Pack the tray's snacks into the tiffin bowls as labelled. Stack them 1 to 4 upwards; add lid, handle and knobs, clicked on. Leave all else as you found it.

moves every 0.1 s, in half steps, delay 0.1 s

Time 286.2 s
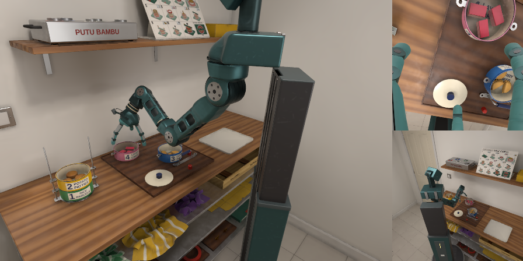C525 R422639525490598516580499560148t500415653i573542653m427542653e484612486

R499468499e503462497
R500482500e503474497
hold
hold
R500498500
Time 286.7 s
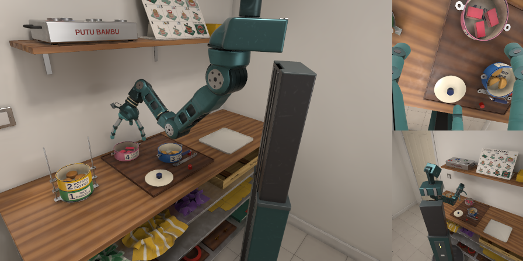C525 R422634525490598516580499560148t500415653i573542653m427542653e484607485

hold
hold
R516510510501494501500
R532526524503488500500
R551540540503484500500
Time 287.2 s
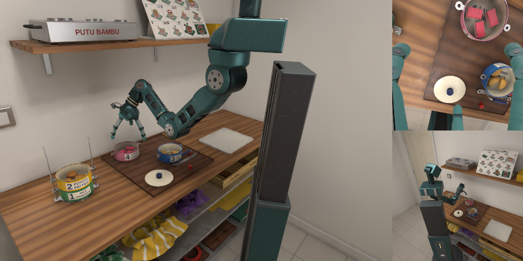C525 R424635526489598516578499562148t500415653i573542653m427542653e486608486

R561548550506482500500
R568552557506480500500
R569552555504480499500
R571550554504480499500
R571548554507480499500
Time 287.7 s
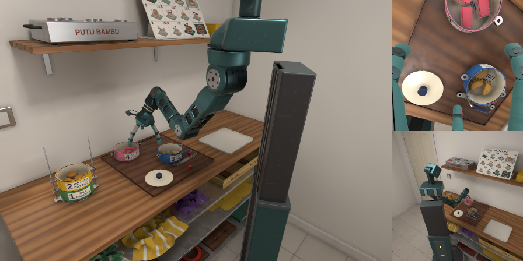C525 R441648540486597518566496575148t500415653i573542653m427542653e496610491

R572546555507480499500
R575544553506478497500
R576540551506476497500
R573536548504476496500
R561526538504480496500
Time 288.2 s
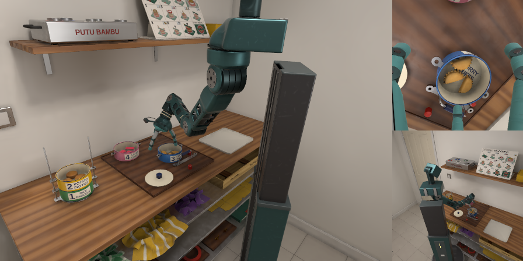C525 R461661554484597520549491587148t500415653i573542653m427542653e504607498

R542516526504486496500
R523508511503492497500
hold
hold
hold
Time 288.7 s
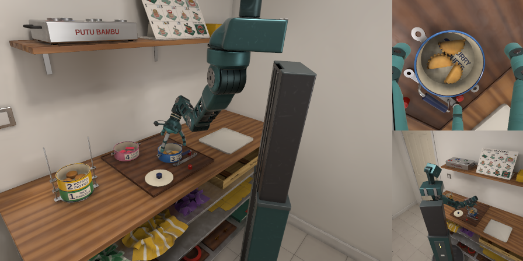C525 R469664559484597520541488591148t500415653i573542653m427542653e506606501

hold
hold
R499500501
hold
R497500500
hold
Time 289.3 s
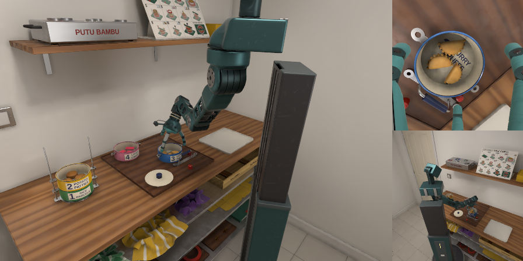C525 R468664559484597520541488591148t500415653i573542653m427542653e506605501

hold
R501522499
R503544497
R501554499
R500552500
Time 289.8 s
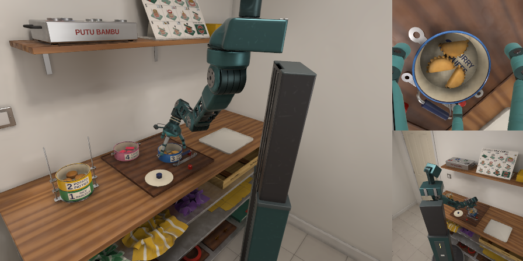C525 R468671559484597520541488591148t500415653i573542653m427542653e506605501

R500548500
R500542500
R500524500
hold
R500500500m501500500
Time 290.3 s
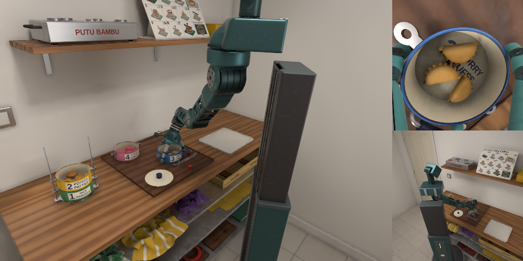C525 R469680559484597520541488591148t500416653i573542653m427542653e505603503

Rt500503500i498499500m503498500
Rt500505500i496497500m505497500
Rt500505500
Rt500504500i501501500m503498500
Rt500503500m501500500
Rt500504502i491495503m507496502
Rt500519504i471483505m527485504
Rt500533503i453473501m545474500
Rt500538502i451472499m550471498
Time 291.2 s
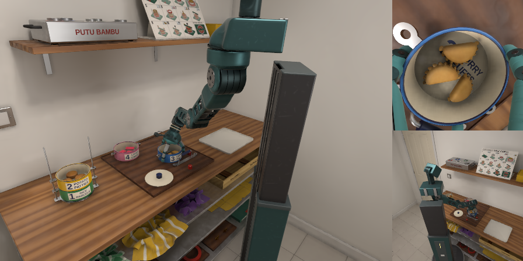C525 R469680559484597520541488591138t500423654i567539654m433539653e505603503

Rm550471498
hold
Rm550470497
Rm550470497
R500496500m550470497
R499478501m550470497
R497452503i454474499m550469497
R496424504501502501500i454474499m549469497
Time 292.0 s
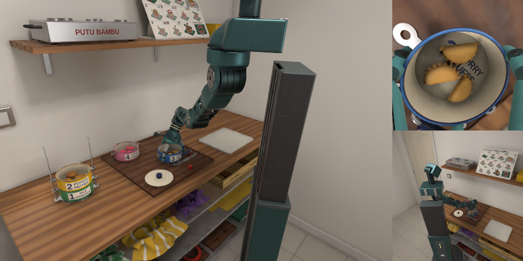C525 R468677559484597520541488591137t500424654i566538653m433538653e506604502

R494406508500508500500i454474499m549469497
R482404524500518500500t499536502m549469498
R467414541500526500500t499536502i454474500m549468498
R460418551500530500500t499536502i454474500m549468498
R460418551500530500500t499536502i454474500m549468498
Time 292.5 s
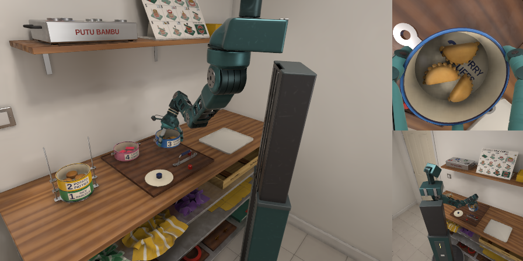C525 R464656564486597522551488585136t500424654i566538653m433538653e504601504

R462414547501528501500t499536501i453474499m549468497
R465410544501526501500t499536501i453474499m549467497
R469408540501526501500t499536501i453474499m548467497
R470412538501526501500t499536502i453475500m548467498
R476430530500520500500t499536502i453475500m548467498
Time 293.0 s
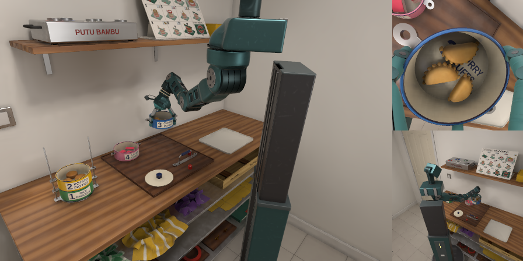C525 R454631578493597525574488567136t500424654i566538653m433538653e496582516

R483450523500514500500t499536502i453475500m548467498
R491474511t499536502i453475500m548466497
Rt499536502i454475500m548466497
R500498500t499536502i454475500m548466497
Rt499536502i454475500m548466497
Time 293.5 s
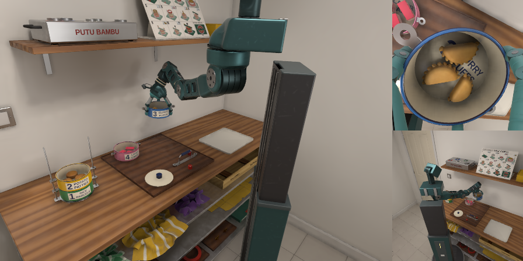C525 R451622582495597525579488560136t500424654i566538653m433538653e494575518

Rt499536502i454475500m548465497
Rt499536502i454475500m549465497
R501504499t499536502i455476500m549465497
R501516499t499536502i455476500m548465497e500518500
R501528499t499535502i455476500m548465497e500532500
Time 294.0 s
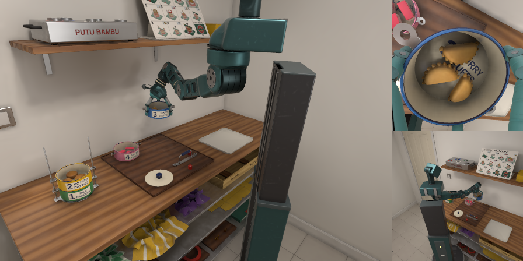C525 R451624582495597525579488560136t500424654i566538653m434538653e494576518

R501538499t498535502i455476500m548465497e500540500
R500546500t498536502i455476501m549464497e499542499
R500548500t498536502i455476501m549464497e499542499
R499540499t498536502i456476501m548464497e499540499
R500536497500502500500t498535502i456476501m547465497e500538500
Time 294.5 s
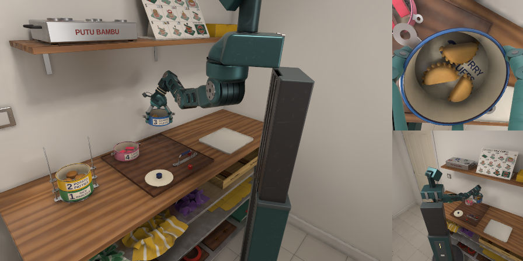C525 R451637582495597525579488560136t500424654i566538653m434538653e494588518

R501530499t498535502i456477501m547464497e500534500
R501530499t498536502i456477501m548464497e499534501
R500530500t498536502i456477501m548464497e499536501
R500536500t498536502i456477501m548464497e499540501
R500542500t498535502i457477501m547464497e500542500
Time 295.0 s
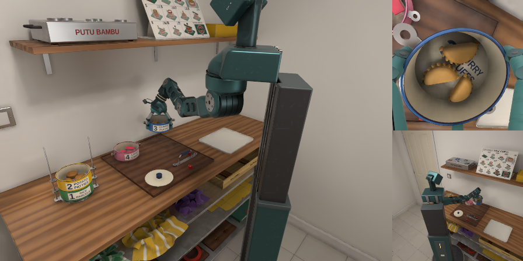C525 R451645582495597525580488559136t500424654i566538653m434538653e494595518

R500540497t498535502i457477501m547464497e500542500
R500536497t498536502i457477501m548463497e500538500
R500532500t498536502i457478501m548463497e500536500
R500534500t498536502i457478501m547463497e499538501
R501538499t498535502i458478501m547463497e500542500
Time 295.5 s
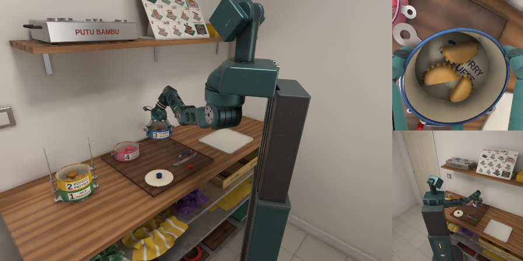C525 R451657582495597525580488560136t500424654i566538653m434538653e494608518

R501538499t498535502i458478502m547463497e500540500
R501534499t498536501i458478501m548463496e500536500
R500524500t498536501i458478501m548463496e499532501
R500510500t498536502i458478502m547463497e499522501
Rt498535502i458478502m547463497
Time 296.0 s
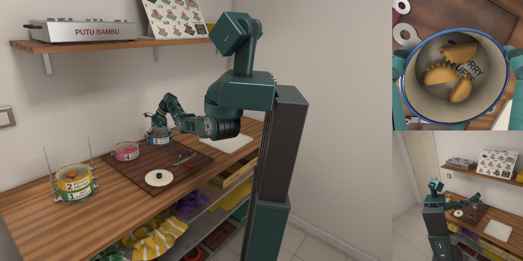C525 R451665582495597525579488560136t500424653i566538653m434538653e494616518

Rt498535502i458478502m547462497
R500500497t498536502i459479502m547462497
Rt498536502i459479502m547462497
Rt498536502i459479502m547462497
R490490493t498535502i459479502m547462497
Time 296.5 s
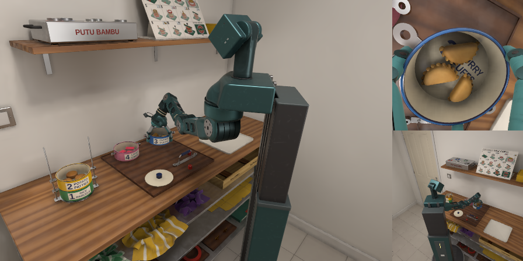C525 R451665582495597525579488560137t500424654i566538653m434538653e494618518

R473474482t498535502i459479502m547462496
R452454469t498536502i459479502m547462496
R434440459t498536502i460479502m547462496
R425432456500502500500t498536502i460480502m547462496
R425430456t498535502i460480502m547461496
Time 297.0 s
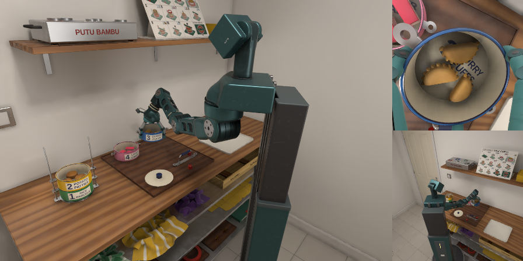C525 R437653574496597525580488559137t500424654i566538653m434538653e485615515

R428426456t498535502i460480502m547461496
R431426453500502500500t498536502i460480502m546461496
R434430448t498536502i460480502m546461496
R434430442500502500500t498536502i461480502m546461496
R438434435500504500500t498535502i461480502m546461496
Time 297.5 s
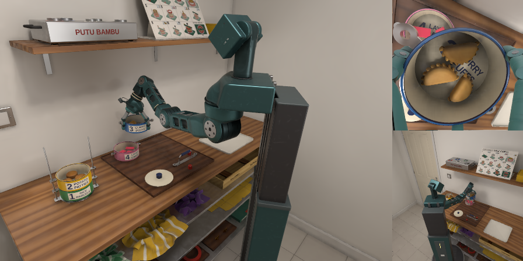C525 R420636562496597525581488558137t500424654i566538653m434538653e475606511

R442438428500504500500t497535501i461480502m546461496
R446444421500504500500t497536501i461480502m546461496
R449448415500504500500t497536501i461481502m546461496
R454454411500504500500t497536502i461481503m546461497
R456460408500504500500t497535502i461481503m546461497
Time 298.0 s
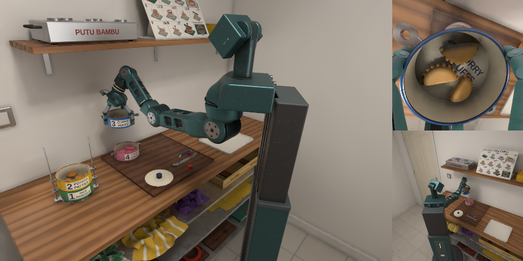C525 R404620539498597526583488554137t500424653i566538653m434538653e461601499

R459466402499504501500t497535502i461481503m546460497
R462470402499504501500t497536502i462481503m546460496
R466476407t497536502i462481503m546460496
R469480415500502500500t497536502i462481503m546460496
R472484421t497535502i462481503m546460496
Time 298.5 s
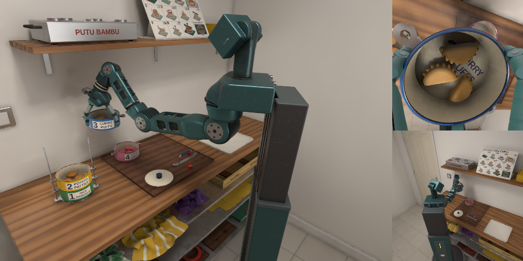C525 R394613514498597525585488552137t500424653i567538653m434538653e452601486

R473486425t497535502i462481503m545460496
R472490424499498499500t497536502i462482503m546460496
R471490419499496499500t497536502i462482503m546460496
R468492416500494500500t497536502i463482503m546460496
R466494415500492500500t497535502i463482503m545460496
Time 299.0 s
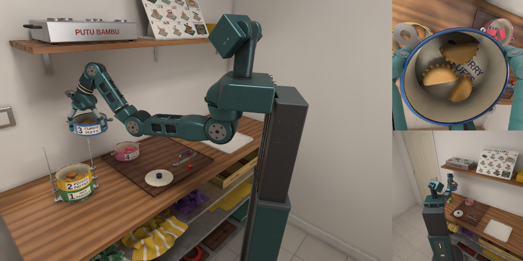C525 R387610495498597525584488553137t500424653i567538653m434538653e447600476

R463498418500488500500t497535502i463482503m545459496
R458502424500484500500t497536502i463482503m546459496
R455508440499478501500t497536502i463482503m546459496
R455516460499470501500t497535502i463482503m545459496
R463528483499466501500t497535502i464483503m545459496
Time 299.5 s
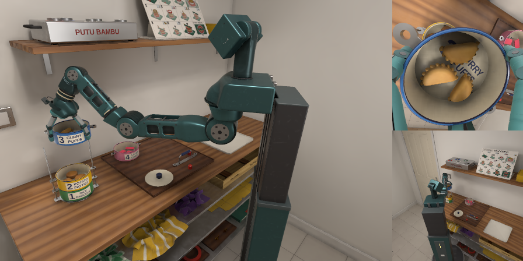C525 R375612476495597524575488565137t500424653i567538653m434538653e442596463

R475538503499468501500t497535502i464483503m545459496
R486542514500472500500t497536502i464483503m545459496
R493540513500478500500t497536502i464483503m545458496
R499526507500488500500t497535502i464483503m545458496
R500510503t497535502i464483503m545458496
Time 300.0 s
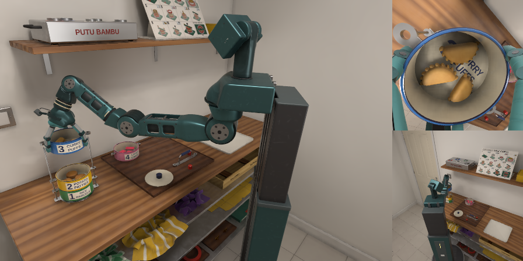C525 R370623477489597522555488582137t500424653i567538653m434538653e443596465

Rt497535502i464483503m545458496
Rt497536502i464483503m545458496
R501496499t497536502i464483503m544458496
Rt497535502i464483503m544458496
Rt497535502i464483503m544458496
R503496497t497535502i464484503m545457496
Rt497536502i464484504m545457496
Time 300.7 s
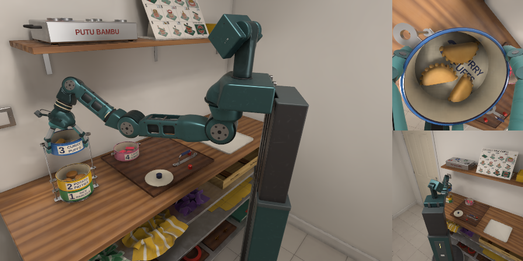C525 R370623476489597522556488582137t500424653i567538653m434538653e443596465

Rt497536502i464484503m544457496
Rt497535502i464484503m544457496
Rt497535502i464484503m544457496
R500502500t497536501i464484503m544457495
R499514501t497536501i464484503m544457495
R497526503t497535502i464484503m543457496
R497532503t497535502i464484503m542458496
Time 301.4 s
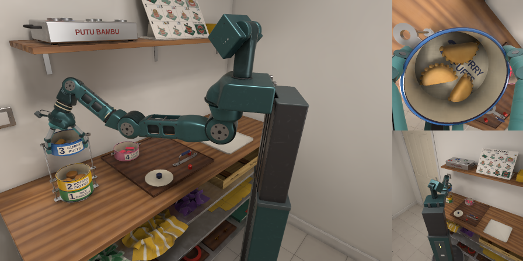C525 R370625476489597522555488582137t500424653i567539653m434538653e443598465

R499528501t497535502i464484503m542457496
R501514501t497535502i464484503m542457496
Rt497536502i464485503m543457496
R501496499t497536502i464485503m542457496
Rt497535502i464485503m542457496
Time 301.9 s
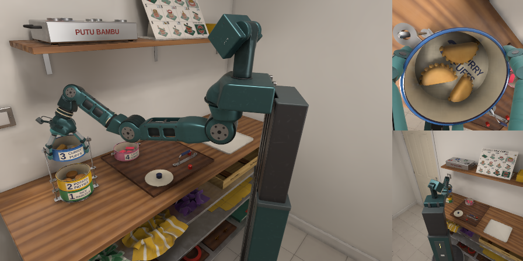C525 R369630477489597522556488582137t500424653i567539653m434538653e443601465

R501502499t497535502i464485503m542456496
R500520500499500499500t497535502i464485503m542456496
R500540497t497535502i464485503m542456496
R501560499t497535502i464485503m542456496
R501568499t497535502i464485503m542456496
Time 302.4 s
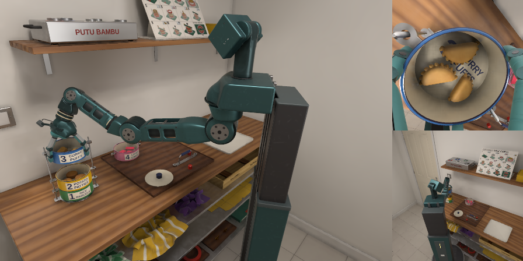C525 R369635477490597521555488582137t500424653i567539653m434538653e444603465

R500572500t497535502i464485503m542456496
R500564500t497535502i464485503m542456496
R501550499t497535502i464485503m542456496
R501534499t498525503i475489504m531468501
R501516499t499507501i493497502m509491502
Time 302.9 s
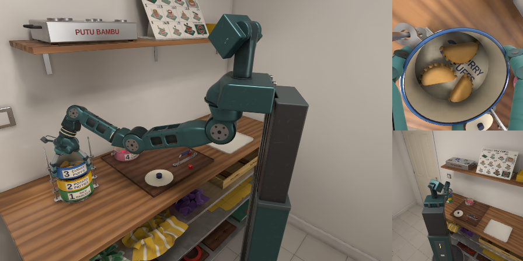C525 R369653477490597521555488582137t500424653i567539653m434538653e447614464

Rt500499500i500500501m499500500
R501502501t500499500i501500500m499501500
Rt500499501i501500501m499501501
Rt500498501i501500501m499501501
Rt500495500i502501501m498501501
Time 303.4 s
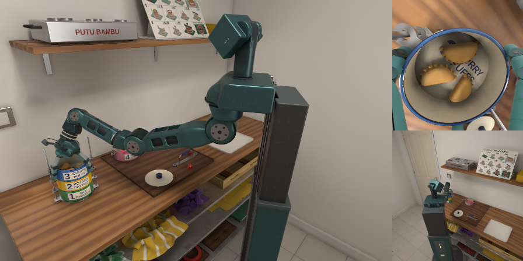C525 R369654477489597521555488582144t500421653i570541653m431540653e447615464

Rt500494499i502501500m497502500
Rt500495499
Ri501501500m498501499
Rt500501500
hold
Ri499500500
Rm501500500
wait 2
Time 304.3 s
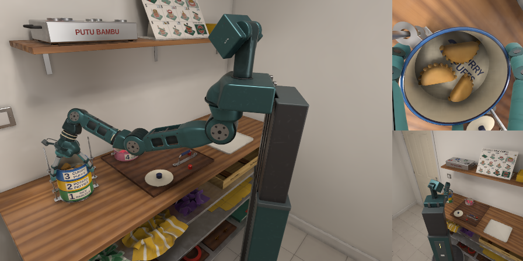C525 R369654477489597521555488582148t500415653i573542653m427542652e447614464

hold
hold
R500502500
hold
R500500500
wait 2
R500484500
R500458500
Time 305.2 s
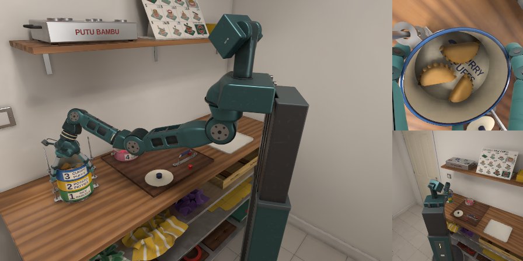C525 R369654477490597521555488582148t500415653i573542653m427542652e447614464

R500426500
R500402500
R500390500
R500388500
R501390501
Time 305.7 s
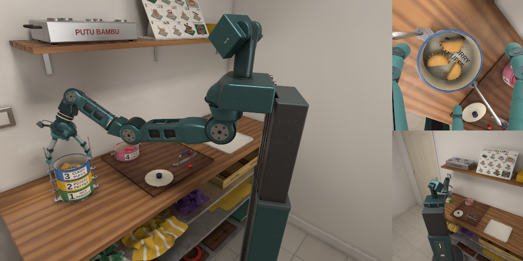C525 R369628477489597521555488582148t500415653i573542653m427542652e443599465

R504394507499502501500
R515438530500508503500
R530502564500516506500
R538548586499520507500
R539560591497520506500
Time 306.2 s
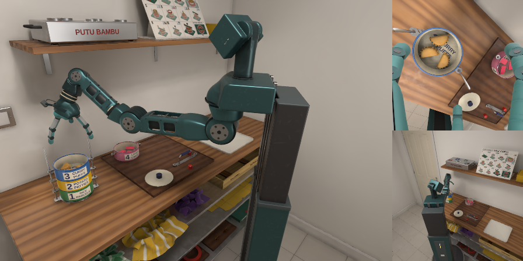C525 R375619488487597522564491577148t500415653i573542653m427542652e445598472

R541558589497520506500
R542554588499520507500
R542554588500522508500
R541554589499522507500
R541554589499520507500
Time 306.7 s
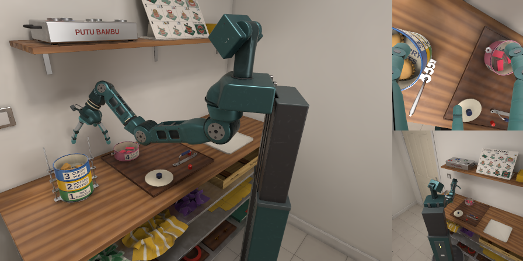C525 R386634512485596522578497563148t500415653i573542653m427542652e455615484

R541556589499520507500
R541556589499520507500
R539554588499520507500
R541556586499520507500
R541556586499520507500
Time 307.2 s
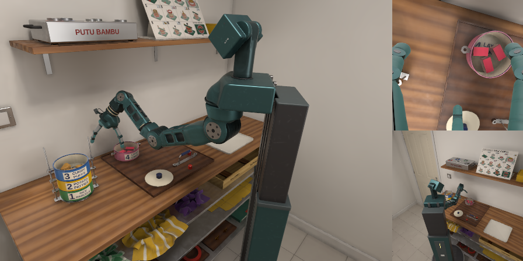C525 R395647534483596523587503549148t500415653i573542653m427542652e464623492

R539556588499520507500
R538556586497520508500
R534548574499516507500
R525536557499514504500
R517520534500508503500
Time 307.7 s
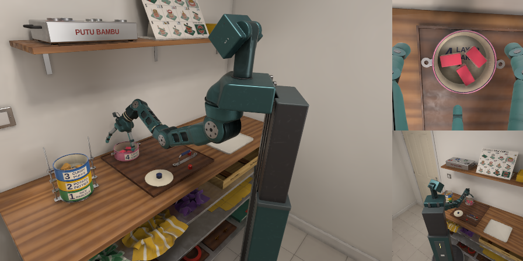C525 R405661556481595524594510533148t500415653i573542653m427542652e474627500

R507506513
hold
hold
R499500499
hold
R500506500
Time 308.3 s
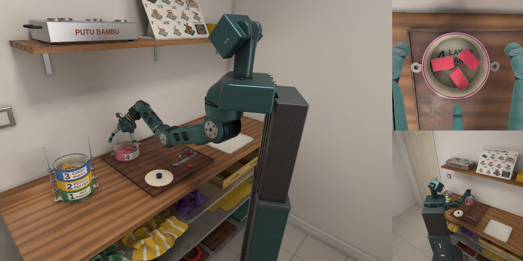C525 R407663559481595524594511531148t500415653i573542653m427542652e476627502

R499524501
R499542501
R499552501
R500554500
R500550500
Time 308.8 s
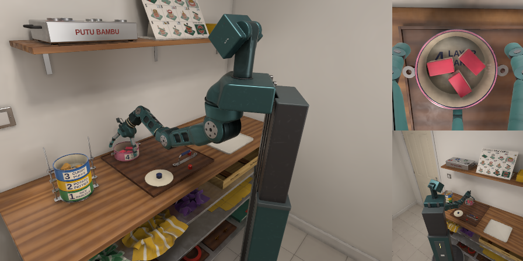C525 R406674559481595524594511531148t500415653i573542653m427542652e477629501

R500540500
R499522499
hold
Rt500504500i497498500m503498500
Rt500505500i496497500m505497500
Rt500505500
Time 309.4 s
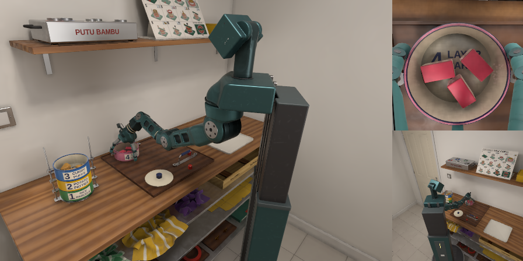C525 R406679559481595524594511531147t500419653i571541653m430541652e477629501

R500500500t500504500i501501500m504497500
Rt500502500m500500501
Rt500512503i480489504m519489504
Rt500526504i461477504m538478503
Rt500538503i448470499m552470498
